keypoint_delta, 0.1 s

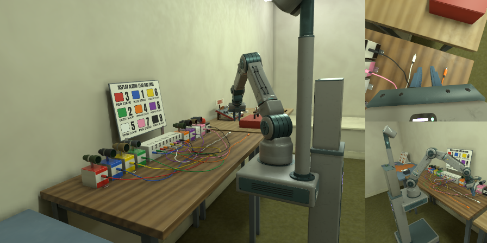R 362 326 1764, 5 93 35, 99 1 -15, 20. Base. Camera 440, -1 18 98, 100 5 0

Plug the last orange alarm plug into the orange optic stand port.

R525512484522502501517502484 B500500500
